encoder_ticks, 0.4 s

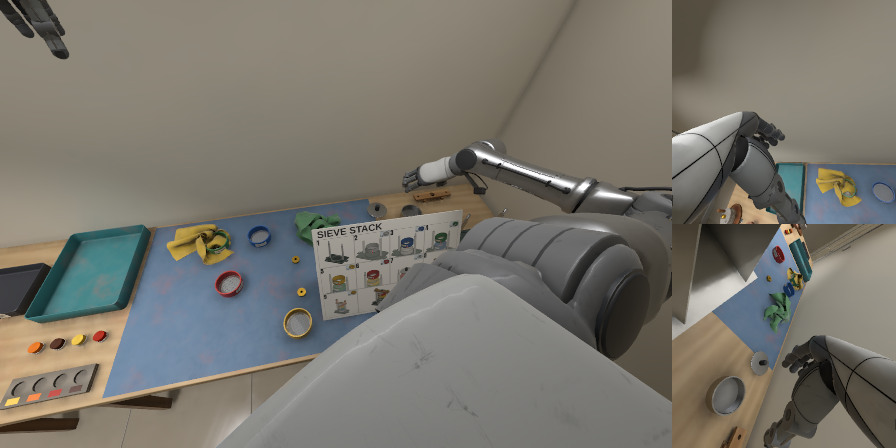R joints -40 66 24 107 86 -41 -71, 359 -703 191, 29 -40 -87, 69 72 -10, 91, tips 10 -2 134, 25 105 135, 6 105 135, -11 105 131. L joints 107 29 -61 83 71 -97 73, 692 -61 670, 0 0 -100, -100 0 0, 104, tips 9 10 133, 25 -112 135, 7 -113 135, -11 -113 131. Torso joints 890. Base. Head -43 52. Camera 109 -56 782, 45 -43 -79, -69 -73 0
1597,2795,2318,3260,3023,1583,1241,91,10,-2,134,25,105,135,6,105,135,-11,105,131,3260,2382,1353,2995,2857,939,2882,104,9,10,133,25,-112,135,7,-113,135,-11,-113,131,890,0,0,2048,1554,2635

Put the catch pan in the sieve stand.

1799,2813,2195,2995,3219,1394,1108,91,9,-2,134,25,105,135,6,105,135,-11,105,131,3260,2382,1353,2995,2857,938,2881,104,9,10,133,25,-112,135,6,-113,135,-11,-113,131,890,0,0,2048,1554,2635
